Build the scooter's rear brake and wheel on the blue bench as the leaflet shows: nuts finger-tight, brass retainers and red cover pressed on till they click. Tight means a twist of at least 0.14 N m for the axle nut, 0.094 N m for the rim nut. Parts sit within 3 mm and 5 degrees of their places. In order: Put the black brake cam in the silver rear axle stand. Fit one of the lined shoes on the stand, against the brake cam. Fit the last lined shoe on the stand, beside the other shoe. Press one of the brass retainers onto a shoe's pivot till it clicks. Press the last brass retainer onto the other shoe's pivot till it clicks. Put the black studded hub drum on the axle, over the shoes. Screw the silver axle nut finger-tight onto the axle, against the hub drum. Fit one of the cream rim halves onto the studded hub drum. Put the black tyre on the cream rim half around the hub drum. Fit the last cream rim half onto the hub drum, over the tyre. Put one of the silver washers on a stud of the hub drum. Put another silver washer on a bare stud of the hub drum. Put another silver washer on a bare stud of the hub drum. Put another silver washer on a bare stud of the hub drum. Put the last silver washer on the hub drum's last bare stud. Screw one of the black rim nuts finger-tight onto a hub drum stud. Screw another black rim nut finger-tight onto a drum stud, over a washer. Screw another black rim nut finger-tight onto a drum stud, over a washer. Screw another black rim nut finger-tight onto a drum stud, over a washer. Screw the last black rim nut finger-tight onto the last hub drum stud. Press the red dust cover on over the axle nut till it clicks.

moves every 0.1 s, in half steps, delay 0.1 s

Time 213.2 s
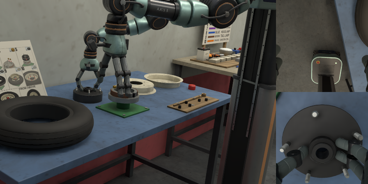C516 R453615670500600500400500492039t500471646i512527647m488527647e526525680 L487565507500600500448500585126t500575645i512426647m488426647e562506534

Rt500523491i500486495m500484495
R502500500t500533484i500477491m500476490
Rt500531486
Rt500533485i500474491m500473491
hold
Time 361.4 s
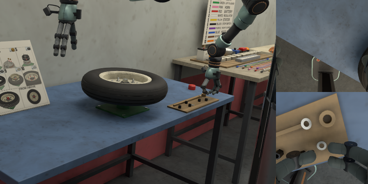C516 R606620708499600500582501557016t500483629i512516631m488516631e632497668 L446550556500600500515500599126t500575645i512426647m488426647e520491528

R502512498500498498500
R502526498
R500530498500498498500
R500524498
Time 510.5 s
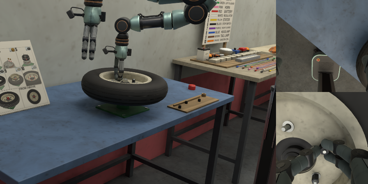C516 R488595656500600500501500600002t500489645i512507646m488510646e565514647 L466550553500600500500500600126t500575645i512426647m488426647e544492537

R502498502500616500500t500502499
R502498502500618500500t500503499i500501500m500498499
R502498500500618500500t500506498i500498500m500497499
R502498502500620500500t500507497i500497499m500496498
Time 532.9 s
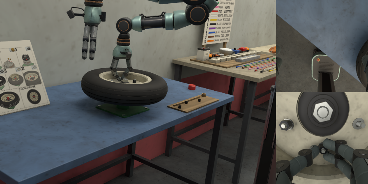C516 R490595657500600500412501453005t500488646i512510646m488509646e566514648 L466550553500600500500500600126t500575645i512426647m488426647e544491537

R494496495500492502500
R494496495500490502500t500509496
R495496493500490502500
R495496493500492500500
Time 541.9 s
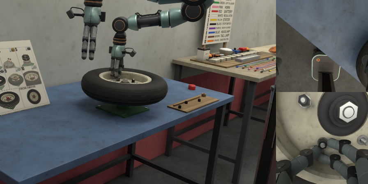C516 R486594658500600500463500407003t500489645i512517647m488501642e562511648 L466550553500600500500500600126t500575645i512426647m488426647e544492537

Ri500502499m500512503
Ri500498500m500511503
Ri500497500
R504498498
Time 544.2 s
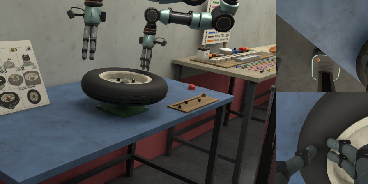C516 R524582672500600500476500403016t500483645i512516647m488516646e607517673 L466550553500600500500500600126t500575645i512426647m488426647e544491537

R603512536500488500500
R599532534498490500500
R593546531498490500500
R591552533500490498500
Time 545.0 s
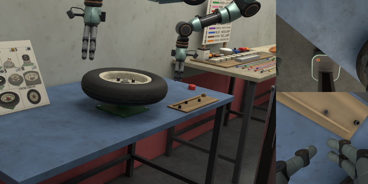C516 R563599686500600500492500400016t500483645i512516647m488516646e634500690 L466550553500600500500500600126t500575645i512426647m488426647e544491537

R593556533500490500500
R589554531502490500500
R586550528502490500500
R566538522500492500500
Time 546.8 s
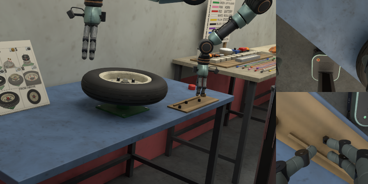C516 R590615696500600500503500400016t500483645i512516647m488516646e642498687 L466550553500600500500500600126t500575645i512426647m488426647e544491537

R507516491500504502500
R505516492500504500500
R504520496
R502522496
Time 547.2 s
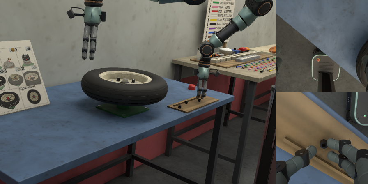C516 R591619695500600500500500400016t500483645i512516647m488516646e642501684 L466550553500600500500500600126t500575645i512426647m488426647e544491537

R502516498
R500508498
hold
Rt500504500i500496500m500497500
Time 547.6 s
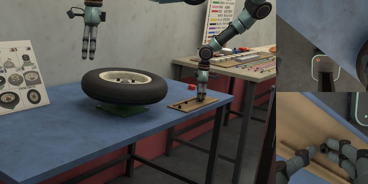C516 R591622695500600500500500400016t500483645i512516647m488516646e641503682 L466550553500600500500500600126t500575645i512426647m488426647e544491537

Ri500495500m500496500
Rt500504500i500495500m500496500
Rt500505500i500495500m500496500
Ri500495500m500496500
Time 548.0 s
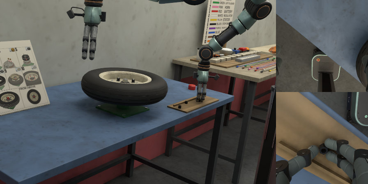C516 R591622695500600500500500400008t500487645i512511647m488512646e641503682 L466550553500600500500500600126t500575645i512426647m488426647e544491537

Rt500504500i500495500m500496500
Rt500499500i500494500m500501500
Rt500504498i500497498m500498499
Rt500508496i500495497m500495498
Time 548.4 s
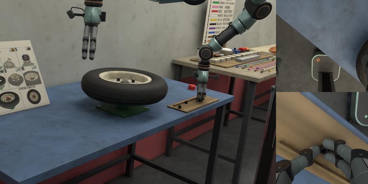C516 R591622695500600500500500400004t500488646i512508648m488511647e641503682 L466550553500600500500500600126t500575645i512426647m488426647e544491537

Rt500510496i500494496m500493497
Rt500506498i500496498m500495498
R502496498t500506498m500494498
R502490498
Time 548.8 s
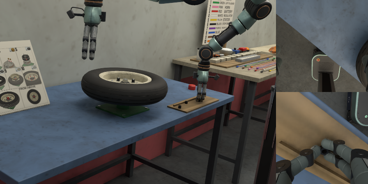C516 R591622695500600500500500400001t500490645i512507646m488510646e641503682 L466550554500600500500500600126t500575645i512426647m488426647e544491537

R500482498i500495498
R491474491500496500500t500507497
R475466486500492500500
R450454475500484502500m500494497
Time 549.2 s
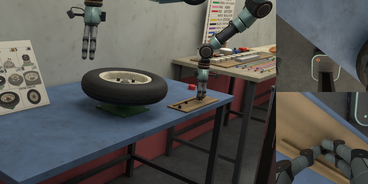C516 R589619694500600500501500400001t500490645i512507646m488510646e642501684 L466550553500600500500500600126t500575645i512426647m488426647e544491537

R431446465500476500500
R422440458500472500500
R418438458500470500500t500508497
R418436458500470500500m500494498
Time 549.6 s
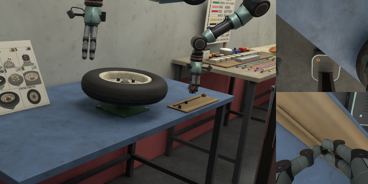C516 R575608687500600500518500402001t500490645i512507646m488510646e638501686 L466550553500600500500500600126t500575645i512426647m488426647e544491537

R418438458500470500500
R420438458500470500500t500508496i500494498m500493497
R420440458500472500500m500492497
R418438458500472500500
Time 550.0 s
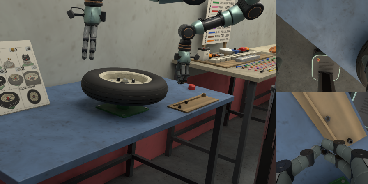C516 R558595679500600500539500408001t500491645i512507646m488510646e630507684 L466550553500600500500500600126t500575645i512426647m488426647e544491537

R418440456500470500500
R416446456500470500500
R412456455500470500500
R408472453500472500500
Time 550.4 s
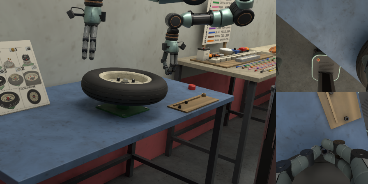C516 R540584670500600500557500418001t500491645i512507646m488510646e617516675 L466550553500600500500500600126t500575645i512426647m488426647e544491537

R404488451500470502500
R404498449500470500500
R404500451502472500500
R404502451502472502500
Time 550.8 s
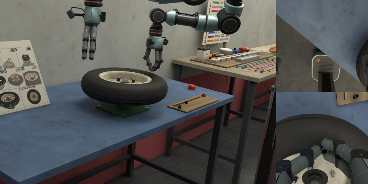C516 R520582660500600499573499432001t500491645i512507646m488510646e597523658 L466550553500600500500500600126t500575645i512426647m488426647e544491537

R404508451500470502500
R404512451500470500500
R404512451502472500500
R406512451502472502500
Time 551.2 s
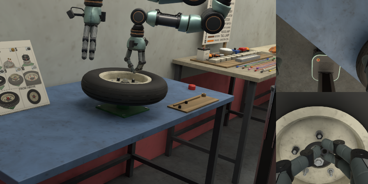C516 R499584650501600500586499449001t500491645i512507646m488510646e576520645 L466550553500600500500500600126t500575645i512426647m488426647e544491537

R412512453500472502500
R431512465500478502500
R454510476500484502500
R479506488
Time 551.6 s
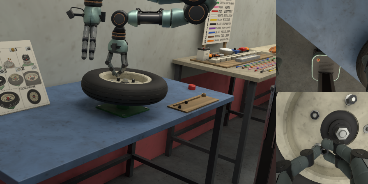C516 R482587642501600500594499465001t500491645i512507646m488509646e559511639 L466550553500600500500500600126t500575645i512426647m488426647e544492537

hold
R504498500
hold
hold
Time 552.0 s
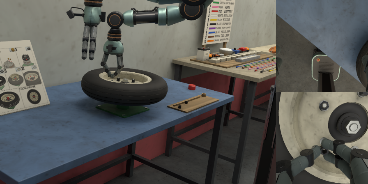C516 R480588641500600500594500467001t500491645i512507646m488510646e558510639 L466550553500600500500500600126t500575645i512426647m488426647e544492538

R502502498500500496500
R502506498499500492500
R502506498497500492500
R502506500497500492500
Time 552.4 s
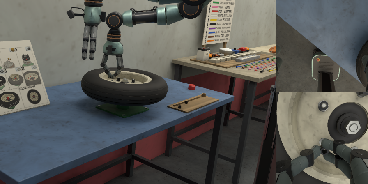C516 R480589641504600499594496467001t500491645i512507646m488510646e555507639 L466550553500600500500500600126t500575645i512426647m488426647e544492537

R504506500499500494500
R504506500
R506506499
R504504498t500508497m500491496
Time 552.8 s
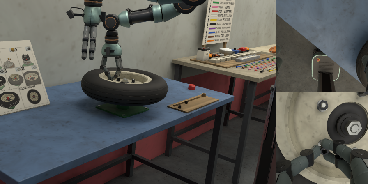C516 R480592641507600498594492467001t500491645i512507646m488510646e551504639 L466550553500600500500500600126t500575645i512426647m488426647e544492537

R504506498
R504506498
R504506498
R502504500
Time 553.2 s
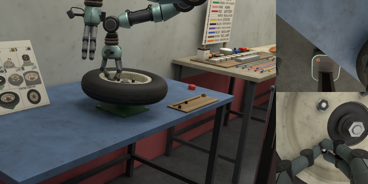C516 R481593641507600498594493467001t500490645i512507646m488509646e549502639 L466550553500600500500500600126t500575645i512426647m488426647e544492537

hold
R504500498
R504496498
hold
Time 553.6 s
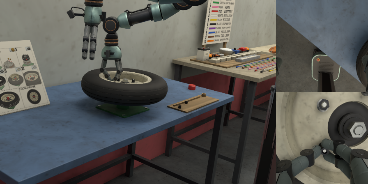C516 R480594641507600498594493467000t500491645i512507646m488509646e549501639 L466550553500600500500500600126t500575645i512426647m488426647e544491537

hold
hold
hold
hold
R504498498502524504500
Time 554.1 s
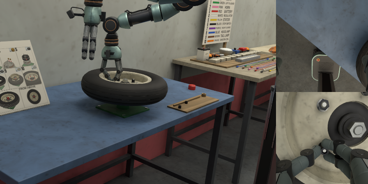C516 R480594641507600498594493467000t500491645i512507646m488509646e549502639 L466550553500600500500500600126t500575645i512426647m488426647e544492537

R506498499503548506500
R508496499505562509500
R508496499505566509500
R506498499503584506500
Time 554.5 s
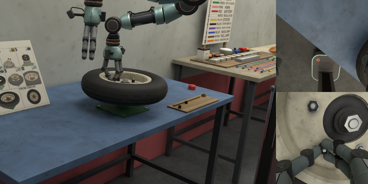C516 R481594641502600499579498438000t500490645i512507646m488509646e556508639 L466550553500600500500500600126t500575645i512426647m488426647e544492537

R506498499502606502500
R506498499500616500500
R506498499500618500500
R506498499500620500500
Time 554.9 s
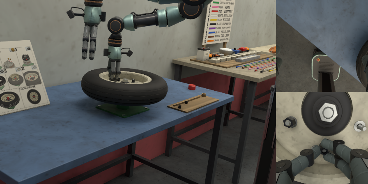C516 R481594641500600500516500401000t500490645i512507646m488509646e557509639 L466550553500600500500500600126t500575645i512426647m488426647e544492537

R506498497500618500500
R506498497500618500500
R506498497500618500500
R504498496500620500500
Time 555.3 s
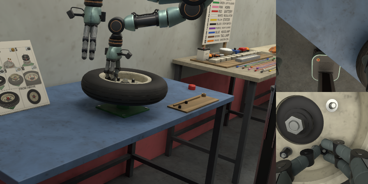C516 R482594641500600500437500422000t500490645i512507646m488509646e558510638 L466550553500600500500500600126t500575645i512426647m488426647e544492537

R505498494500618500500i500496498m500492497
R503496494500620500500
R502498496500618500500
R502498496500618500500
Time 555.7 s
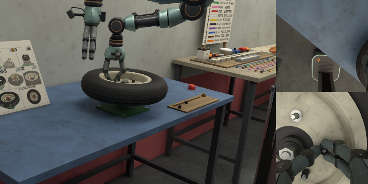C516 R482594640500600500400500495001t500490645i512507646m488509646e558510638 L466550553500600500500500600126t500575645i512426647m488426647e544492537

R500496496500620500500
R500498496500616500500
R500498496500618500500
R500496498500618500500
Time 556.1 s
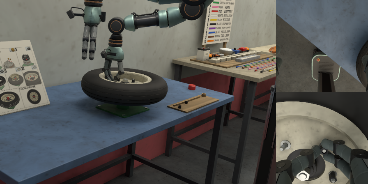C516 R482594640500600500430500572001t500490645i512507646m488509646e558510638 L466550553500600500500500600126t500575645i512426647m488426647e544492537

R500498498500618500500
R500498500500618500500
R500496500500618500500
R500496500500618500500
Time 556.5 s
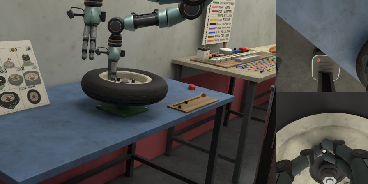C516 R481594640500600499507501600001t500490645i512507646m488509646e557509638 L466550553500600500500500600126t500575645i512426647m488426647e544492537

R500498500500618500500
R502498502500618500500
R502496502500620500500
R502498502500618498500t500508497i500496499m500493497
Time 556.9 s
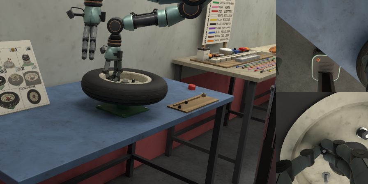C516 R481594640500600499579501561001t500490645i512507646m488509646e557509638 L466550553500600500500500600126t500575645i512426647m488426647e544492537

R504498500500582498500t500503499i500499500m500497499
R504496500500538500500t500499500i500501500m500501500
Rt500498500i500502500m500502500
R504498498t500497500i500503500m500503500
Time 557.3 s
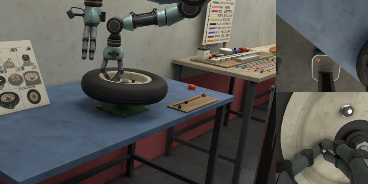C516 R481594640500600499599500517003t500489646i512508646m488510646e556508638 L466550553500600500500500600126t500575645i512426647m488426647e544492537

Ri500503500
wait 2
Ri500502500m500499500
Rm500499500
R504494498t500499500i500502500m500500501
